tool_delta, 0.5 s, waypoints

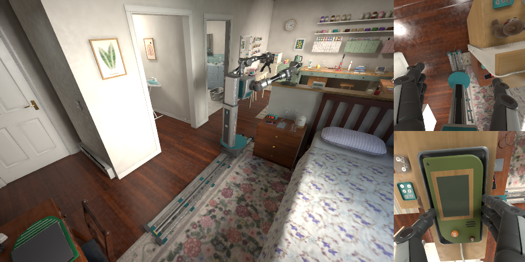R 1273 660 2316, -1 100 -2, -63 -2 -78, 87, tips 0 -55 145, 23 50 147, 0 50 147, -23 50 147. L 1045 564 2618, 0 100 0, 58 0 -81, 126, tips 0 76 145, 23 -74 147, 0 -74 147, -23 -74 147. Base. Camera 1195, -3 52 85, 100 5 0

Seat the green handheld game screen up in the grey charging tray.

R499502488500500500506t500497500i500503500m500503500r500503500 L500500500 B500500500
